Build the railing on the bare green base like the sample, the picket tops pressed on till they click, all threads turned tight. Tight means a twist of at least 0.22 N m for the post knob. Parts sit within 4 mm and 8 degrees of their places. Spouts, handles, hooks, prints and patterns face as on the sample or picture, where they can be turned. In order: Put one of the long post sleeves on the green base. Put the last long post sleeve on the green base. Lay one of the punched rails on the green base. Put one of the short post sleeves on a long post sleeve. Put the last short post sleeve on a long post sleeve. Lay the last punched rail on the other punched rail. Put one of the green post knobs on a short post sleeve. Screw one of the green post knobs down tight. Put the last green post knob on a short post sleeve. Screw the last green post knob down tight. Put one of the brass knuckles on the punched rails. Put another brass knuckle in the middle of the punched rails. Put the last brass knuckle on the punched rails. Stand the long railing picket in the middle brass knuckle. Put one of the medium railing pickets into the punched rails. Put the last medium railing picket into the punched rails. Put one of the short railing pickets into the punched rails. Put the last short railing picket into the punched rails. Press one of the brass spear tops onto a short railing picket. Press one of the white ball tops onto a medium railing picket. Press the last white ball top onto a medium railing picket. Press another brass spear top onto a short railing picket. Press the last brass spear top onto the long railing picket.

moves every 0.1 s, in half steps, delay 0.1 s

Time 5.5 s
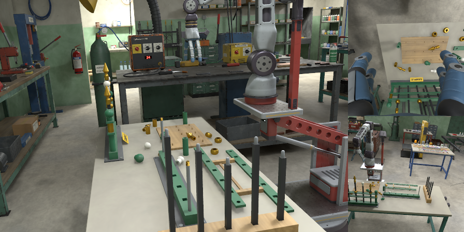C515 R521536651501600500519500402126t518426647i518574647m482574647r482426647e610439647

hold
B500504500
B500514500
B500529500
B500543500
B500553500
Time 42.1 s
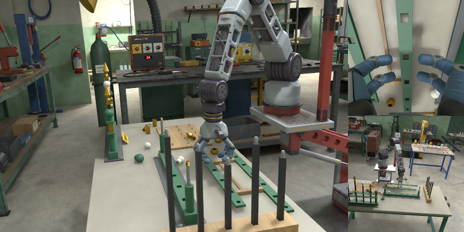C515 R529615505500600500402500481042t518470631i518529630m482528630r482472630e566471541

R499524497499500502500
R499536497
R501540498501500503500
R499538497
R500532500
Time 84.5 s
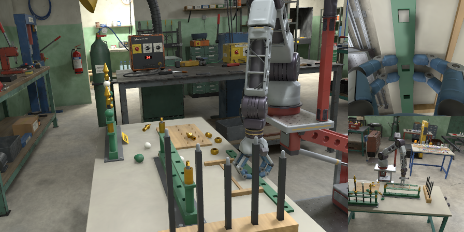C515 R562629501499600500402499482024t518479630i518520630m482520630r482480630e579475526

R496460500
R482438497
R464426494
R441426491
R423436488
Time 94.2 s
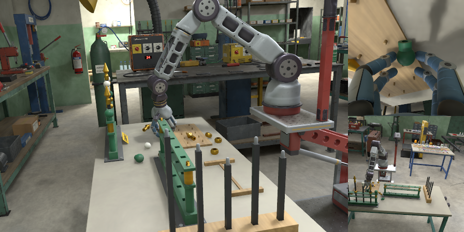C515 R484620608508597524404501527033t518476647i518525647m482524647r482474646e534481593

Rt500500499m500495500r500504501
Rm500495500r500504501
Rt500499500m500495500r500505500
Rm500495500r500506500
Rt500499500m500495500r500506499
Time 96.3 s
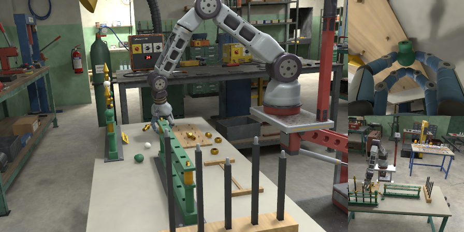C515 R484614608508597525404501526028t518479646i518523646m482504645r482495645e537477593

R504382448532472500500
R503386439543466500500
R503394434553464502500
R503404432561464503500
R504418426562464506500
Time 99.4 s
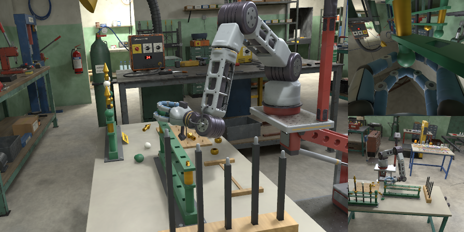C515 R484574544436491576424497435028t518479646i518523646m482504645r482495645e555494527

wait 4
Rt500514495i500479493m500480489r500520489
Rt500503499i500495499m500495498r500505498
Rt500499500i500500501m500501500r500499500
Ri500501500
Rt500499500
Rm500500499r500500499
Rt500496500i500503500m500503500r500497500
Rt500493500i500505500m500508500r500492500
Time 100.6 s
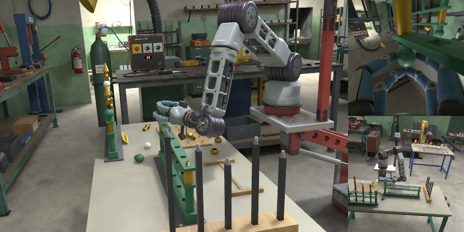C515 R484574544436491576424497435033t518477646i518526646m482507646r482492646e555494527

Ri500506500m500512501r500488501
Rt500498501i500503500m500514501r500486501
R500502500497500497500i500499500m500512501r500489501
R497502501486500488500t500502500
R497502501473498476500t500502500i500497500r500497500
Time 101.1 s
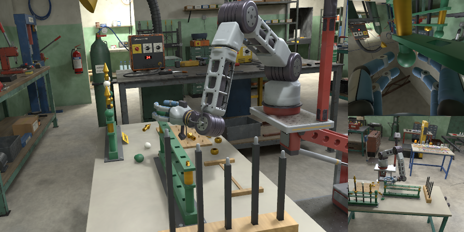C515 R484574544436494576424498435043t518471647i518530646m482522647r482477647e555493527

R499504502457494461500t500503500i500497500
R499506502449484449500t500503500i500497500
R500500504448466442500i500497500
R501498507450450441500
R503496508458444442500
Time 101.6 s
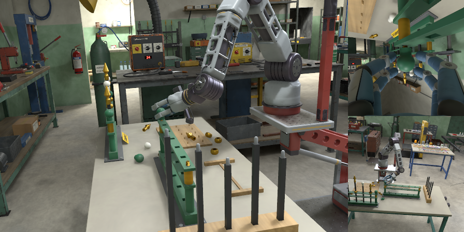C515 R484576545433550555436499423035t518475646i518526646m482525647r482475647e565470543

R502498505470446447500
R499496504479456455500
R497496503486464464500
R496498500491470473500
R496498500494474478500
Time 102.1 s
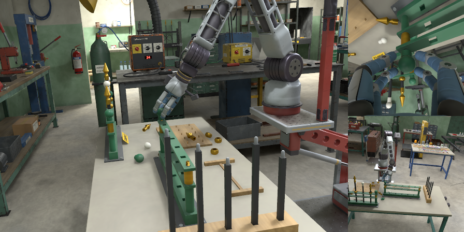C515 R484576545447584515472499404034t518475646i518525646m482525647r482475647e573454567

R497500503496476479500
R497498503497478480500
R497500501500478478500
R497502501500476478500
R497502503500472474500
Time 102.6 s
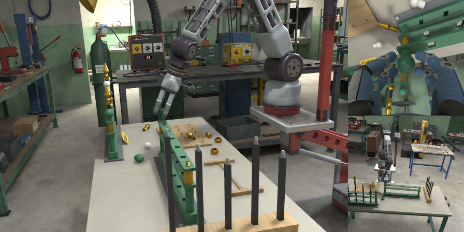C515 R483576545463593503492500400034t518475646i518525646m482525647r482475647e571453572

R496500500501468470500t500502500i500498500m500497500r500503500
R494500500506460464500t500501500m500497499r500503499
R494502498507456462500t500508498i500489497m500488496r500512496
R494502498506462468500t500501500i500499500m500499500r500502500
R498500499507474477500t500503499i500496499m500496499r500504499
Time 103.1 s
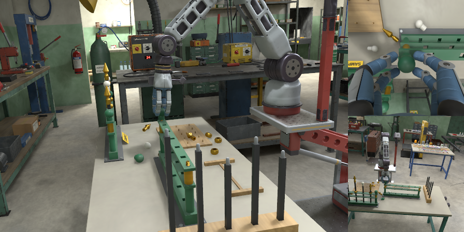C515 R483577545493600498526499403024t518479646i518520645m482518645r482482645e562458573

R500500500504486489500t500498501i500503502m500505502r500495502
R500502500501496496500m500503501r500497501
R500500500t500499501
hold
Rt500502500i500497500m500498500r500502500
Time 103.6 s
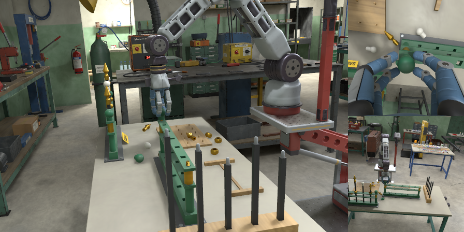C515 R483577545501600500534499406027t518478646i518522647m482521646r482479646e558461572

Rt500505500i500494500m500496500r500504500
hold
Rt500505500i500494500m500496500r500504500
Rt500505500i500494499m500496500r500504500
Rt500505500i500499499m500496500r500504500
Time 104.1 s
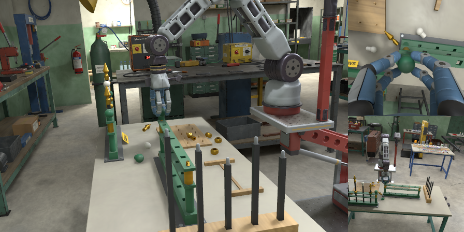C515 R483577545501600500534500406017t518484647i518516647m482517646r482483646e558461572

Rt500499500m500495500r500505500
Rt500502499i500495498m500498499r500502499
Rt500506497i500488496m500492497r500508497
Rt500510496i500485495m500489495r500510495
R500500500500512500500r500510496
R500498500500552500500t500508497
R500498500500590500500i500488496
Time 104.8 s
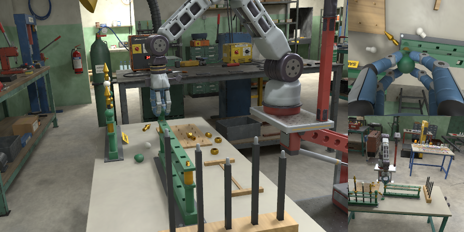C515 R483577545501600500531500405011t519486646i518514646m482514646r482486646e558461572

R500498500500606500500
R500498500500608500500
R500498500500608500500i500487495m500489496r500511496
R499498502500606500500t500509496i500485494m500487495r500513495
R499498502500606500500t499508497i500487495m500489496r500511496
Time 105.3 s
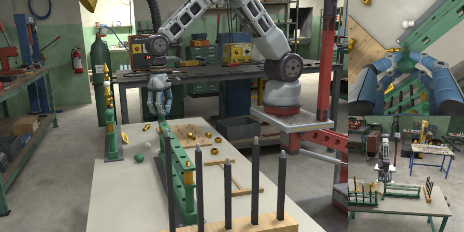C515 R483577545501600500442501418011t519486646i518514646m482514646r482486646e558461572

R500498500500608500500t499509496i500486494m500488495r500512495
R500498500500608500500t499510496i500484493m500487494r500514494
R500498500500608500500t500511496m500486494
R500498500500608500500
R500498500500608500500t500510496i500485494m500488495r500513495
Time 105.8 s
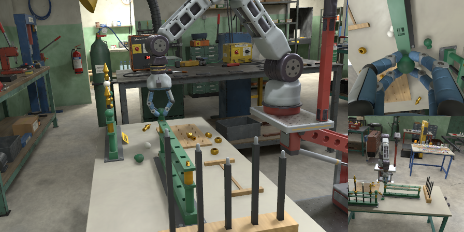C515 R483577545501600500400501504010t519487646i518513646m482513646r482487646e558461572

R500498500500608500500
R500498500500608500500t499510496i500484494m500487495r500514494
R500498500500608500500t499508497i500488495m500490496r500511496
R500498500500606500500
R500498500500606500500
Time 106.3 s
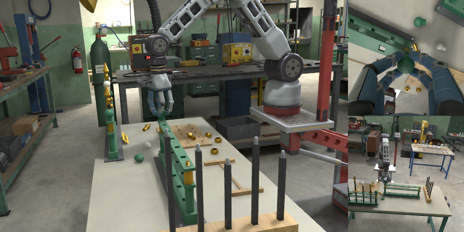C515 R483577545501600500450500586010t519487646i518513646m482513646r482487646e558461572

R498498499500608500500t499507497i500490496m500491497r500510496
R498498499500608500500i500489496
R500498500500608500500t500509496i500487495m500489495r500512495
R500498500500608500500t500510496i500485494m500487494r500514494
R499498502500594500500t500507497i500490496m500491496r500509496
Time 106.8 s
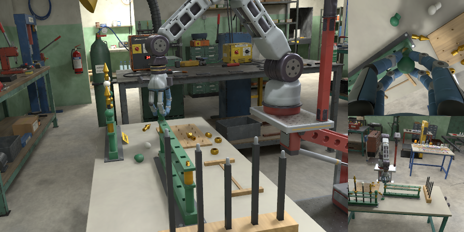C515 R483577545501600500545500589010t519487646i518513646m482514646r482486646e558461572

R497496501500556500500t500501499i500498499m500498499r500502499
R498496499500522500500t500499500i500501500m500501500r500499500
Rm500501500
R499498502t499499500i500501500m500501500r500499500
Rt499499500r500499500
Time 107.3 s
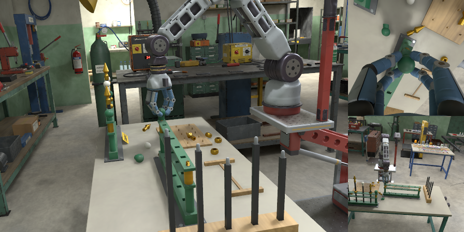C515 R483577545501600500580499560014t519485646i518516647m482516646r482485646e558461572

Rt500496500i500503500m500503500r500496500
Rt500491500i500508499m500508500r500492500
R500500500500498500500t500490500i500510499m500511500r500489500
Rt500494500i500507500r500492500
R500500500500496500500m500503500r500497500
R500500500500490500500
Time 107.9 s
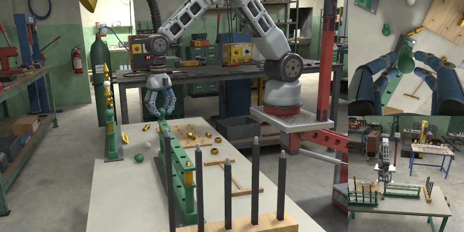C515 R483577545501600500580500560033t518475646i518524646m482526646r482475646e558461572

R500500500500458500500
R500500500500418500500
R500500500500396500500
R500500500500390500500t500501500i500499500m500499500r500501500
R500500500500390500500t500503500i500496500m500496500r500504500
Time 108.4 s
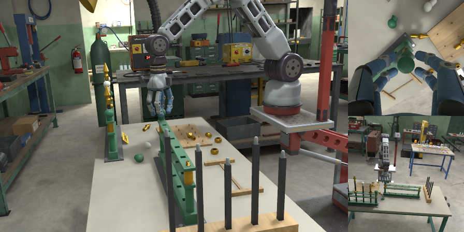C515 R483577545501600500539500592034t518475646i518525647m482526646r482475646e558461572

R500500500500392500500t500503499i500495499m500495499r500505499
R500500500500392500500t500500501i500499500m500499500r500500501
R500500500500390500500t500499500i500499500r500499500
R500500500500390500500t500504499i500494499m500495499r500505499
R500500500500392500500t500501500i500500501m500500501r500501500
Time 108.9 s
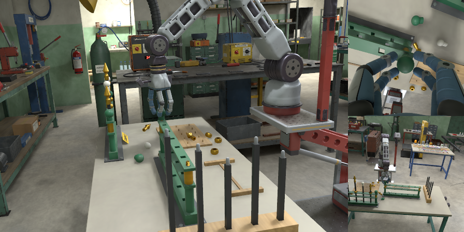C515 R483577545501600500442501581029t518477647i518522646m482523646r482477647e558461572

R500500500500392500500t500502500i500498500m500497500r500503500
R500500500500390500500t500499501i500502501m500501501r500499501
R500500500500390500500
R500500500500392500500
R500500500500392500500i500501500
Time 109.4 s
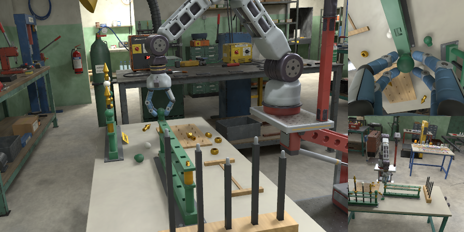C515 R483577545501600500400501493026t518478647i518520647m482521647r482479647e558461572

R500500500500390500500
R500500500500390500500
R500500500500392500500
R500500500500392500500
R500500500500390500500
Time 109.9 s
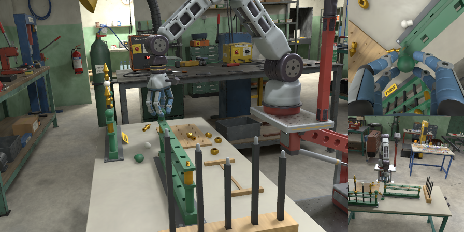C515 R483577545501600500453501412027t518478647i518521647m482521647r482479647e558461572

R500500500500390500500
R500500500500392500500
R500500500500392500500
R500500500500390500500
R500500500500390500500
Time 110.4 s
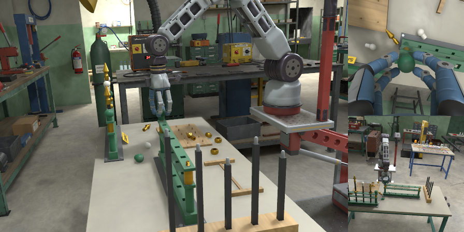C515 R483577545501600500550500414027t518478647i518521647m482521647r482479647e558461572

R500500500500392500500
R500500500500392500500
R500500500500396500500t500502500i500498500m500498500r500502500
R500500500500430500500t500505500i500495500m500495500r500505500
R500502500500470500500t500505500i500494500m500495500r500505500
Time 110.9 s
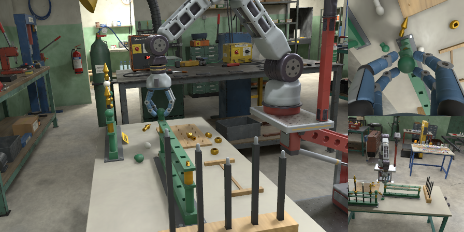C515 R483577545501600500600499496026t518479647i518521647m482521647r482479647e558461572

Rt500505500i500494500m500495500r500505500
Rt500505500i500494500m500494500r500505500
Rt500505500i500494500m500499500r500506500
Rt500505500i500499500r500501500
R500500500500504500500t500504498i500493497m500492497r500507497
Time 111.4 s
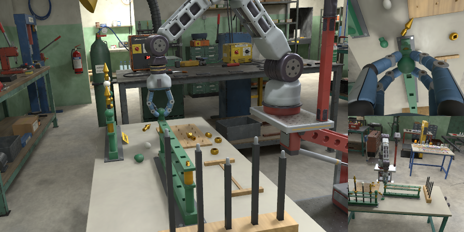C515 R483577545501600500600499509013t519486647i518515648m482516648r482485647e558461572

R500500500500540500500t500507496i500487494m500485494r500512494
R500500500500584500500t500507496i500486494m500485494r500513494
R500498500500606500500i500488495m500487495r500512495
R500498500500608500500
R500498500500610500500t500507497i500487495m500486495r500513495
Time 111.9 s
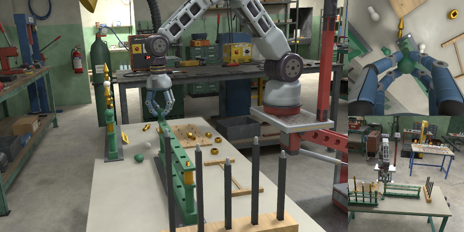C515 R483578545501600500591499459009t519488646i518513646m482514646r482486646e558461572

R500498500500610500500t500506498i500488496m500488496r500511496
R498498499500610500500t499507497i500488495m500487495r500512495
R498498499500610500500t499508496i500486494m500486494r500514494
R498498499500610500500t499509496i500485493m500484493r500515493
R498498499500610500500t500510496i500484493r500516493
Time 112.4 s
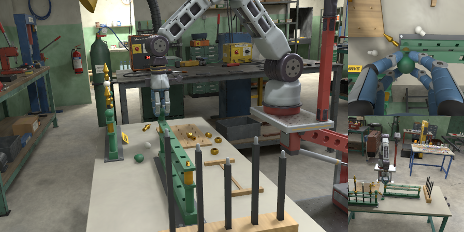C515 R483578545501600500513500401009t519487646i518513646m482514646r482486646e558461572

R497498501500610500500
R497496501500610500500
R499496502500610500500
R499496502500608500500
R499496502500608500500
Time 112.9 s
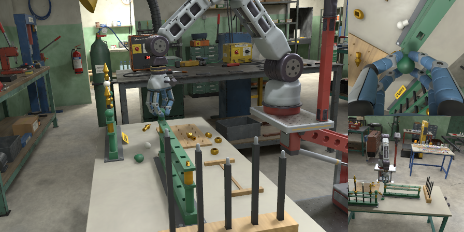C515 R483578545501600500422501437008t519488646i518512646m482513646r482487646e558461572

R499496502500610500500
R499496502500610500500
R499496502500610500500
R499496502500610500500
R500496500500610500500
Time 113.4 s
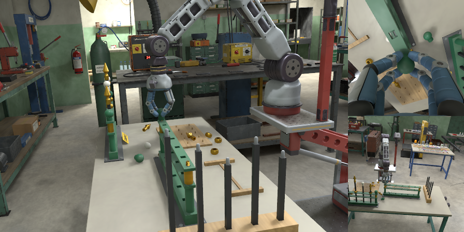C515 R483578545501600500406501533008t519488646i518512646m482513646r482487646e558461572

R500496500500610500500
R499496502500610500500t499508497i501487495m501487495r501513495
R499496502500610500500t499509496i501486494m501486494r501515494
R500496500500610500500t499508496i501487494m501488495r501514494
R500496500500610500500t499510495i501486493m501486494r501516493
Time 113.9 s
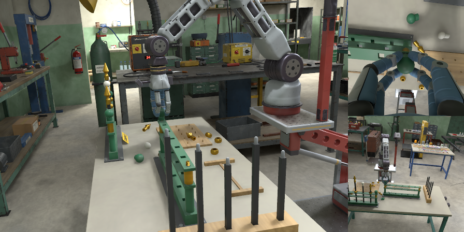C515 R483578545501600500479500598008t519487646i518512646m482513646r482486646e558461572

R500496500500610500500t499510496i501486494m501486494
R500496500500610500500i501485493m501485494r501516493
R500496500500604500500t499508497i501488495m501488495r501513495
R500496500500570500500t500503498i500495498m500495498r500505498
R500496500500530500500t500499500i500501500m500500499r500499500
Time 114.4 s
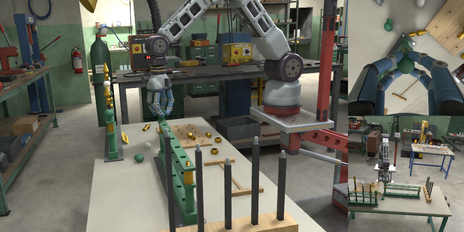C515 R483578545501600500571499570008t519488646i518512646m482513646r482486646e558461572

Rm500501500
Rt500499500r500499500
Ri500500499m500501500r500499500
Rt500497500i500502500m500502500r500497500
Rt500493500i500508500m500506500r500493500
R500498500t499488500i500512500m500511500r500489500
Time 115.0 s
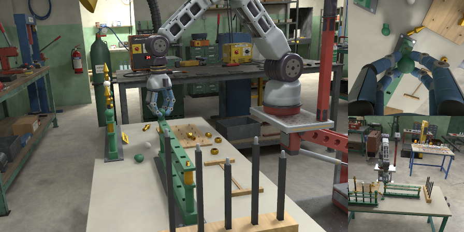C515 R483578545501600500580499560014t519485646i518515647m482516647r482483647e558461572

R500500500500498500500t499492500i500512499r500492499
Ri500506500m500505500r500496500
R500500500500496500500i500501500
R500500500500464500500m500499500
R500500500500422500500
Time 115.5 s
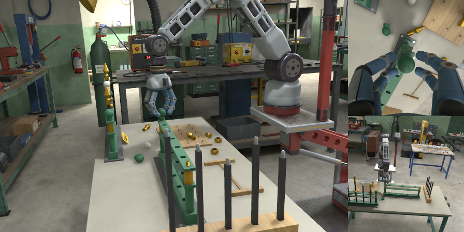C515 R483577545501600500579500562035t518475646i518527646m482526647r482474647e558461572

R500500500500400500500
R500500500500394500500m500499500r500501500
R500500500500390500500t500504500i500496500m500496500r500504500
R500500500500390500500t500502500i500496499m500495499r500504499
R500500500500392500500t501500500i500500501m500499500r500501500
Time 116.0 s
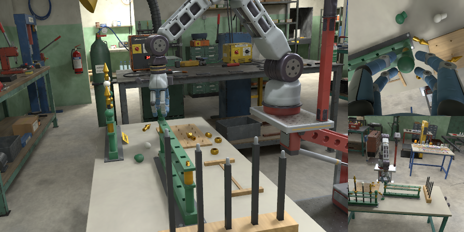C515 R483577545501600500503500600033t518475646i518525646m482524647r482475647e558461572

R500500500499392502500t500501500i500498500m500499500r500501500
R500500500499390502500t500504499i500495499m500495499r500505499
R500500500500390500500t500500501i500499500m500500501r500500501
R500502500500392500500t500501500i500499500m500498500r500501500
R500500500500392500500i500501501m500502501r500499501
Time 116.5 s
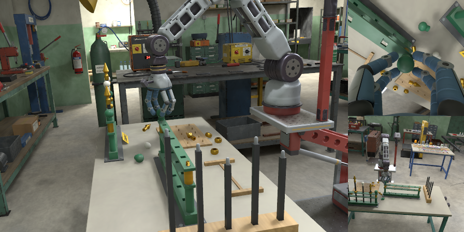C515 R483577545501600500417501555025t518479646i518520646m482520646r482480646e558461572

R500500500500392500500m500501500
R500500500500390500500
R500500500500390500500
R500500500500392500500
R500500500500392500500
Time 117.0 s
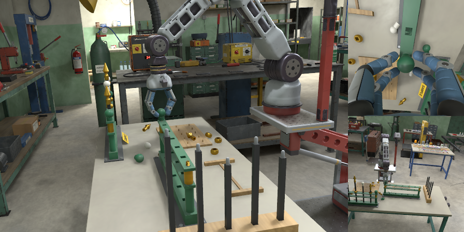C515 R483577545501600500409501458026t518479646i518521647m482521647r482479647e558461572

R500500500500392500500
R500500500500390500500
R500500500500390500500
R500500500500392500500
R500500500499392502500
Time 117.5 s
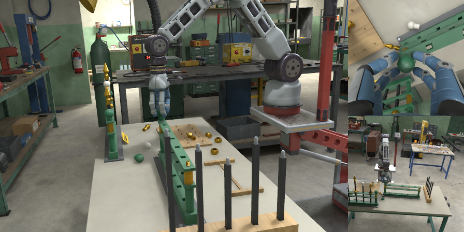C515 R483577545501600500488500401026t518479646i518521647m482521647r482479647e558461572

R500500500499392502500
R500498500500390500500
R500500500500390500500
R500500500500392500500
R500500500502392501500
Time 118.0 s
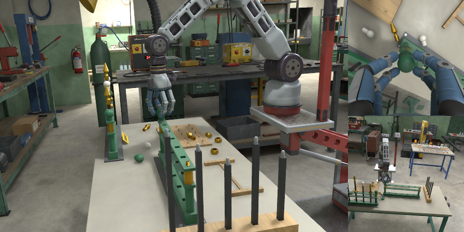C515 R483577545501600500578499437026t518479646i518521647m482521647r482479647e558461572

R500500500502392501500i500499500m500499500r500502500
R500502500500422500500t500503501i500495500m500495500r500505500
R500502500500464500500t500504501i500494500r500506500
R500502500t500505500i500494500m500494500r500506500
Rt500506500i500494500m500494500r500506500
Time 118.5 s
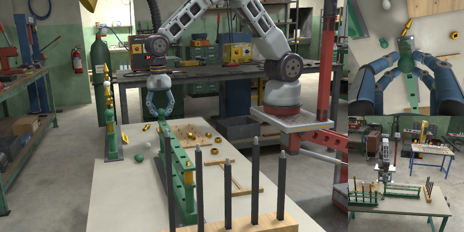C515 R483578545501600500600499508021t518481647i518518647m482518647r482482647e558461572

Rt500506500i500494500m500494500r500506500
Rt500506500i500499499m500500499r500501499
Rt500503498i500493497m500493497r500507497
R500500500500532500500t500507496i500487494m500487494r500514494
R500500500500576500500t500508495i500484493m500484493r500516493
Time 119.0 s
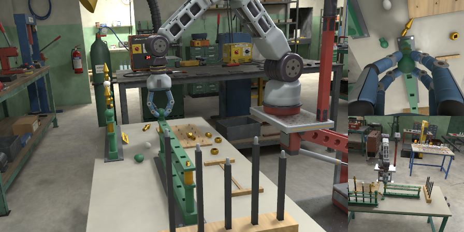C515 R483578545501600500600499508012t518487647i518515647m482516647r482485647e558461572

R500500500500602500500t500507497i500488495m500487495r500513495
R500498500500608500500
R500498500500610500500
R500498500500610500500t500507497i500487495m500487495r500514494
R500498500500608500500t500508496i500485494m500485494r500515493
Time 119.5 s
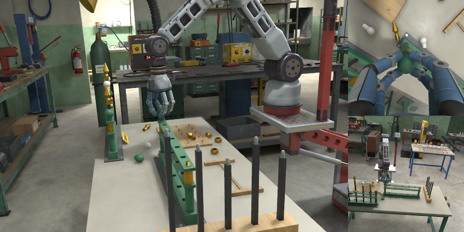C515 R483578545501600500570500429010t519487646i518513646m482514646r482487647e557462572

R500498500500608500500t499510496i500484494m500484494r500517493
R500498500500610500500i500484493
R497498501500610500500
R497498501500610500500m500484493
R498496499500610500500
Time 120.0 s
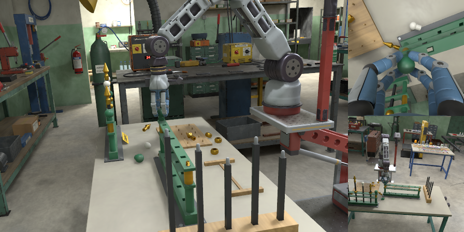C515 R483578545501600500477501403009t519488646i518513646m482513646r482487646e557462572

R500496500500610500500
R499498502499610502500
R499498502499608502500
R499496502500608500500
R499496502500610500500
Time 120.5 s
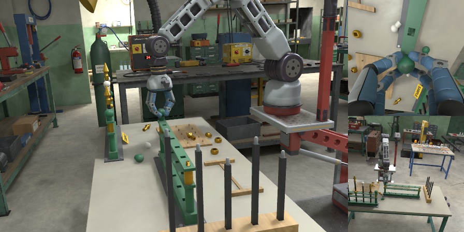C515 R483578545501600500405501469009t519487646i518512646m482513646r482487647e558461572

R499496502500610500500
R500496500500610500500
R499496502500610500500
R499496502500610500500
R499496502500608500500
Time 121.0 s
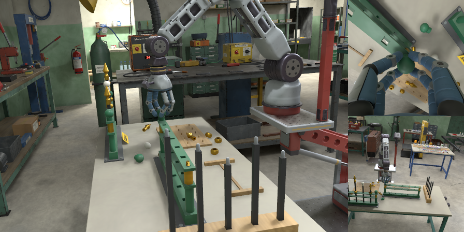C515 R483578545501600500424501565009t519487646i518512646m482513646r482487647e557462572

R500496500500608500500
R500496500500610500500
R500496500500610500500
R499496502500610500500
R499496502500610500500
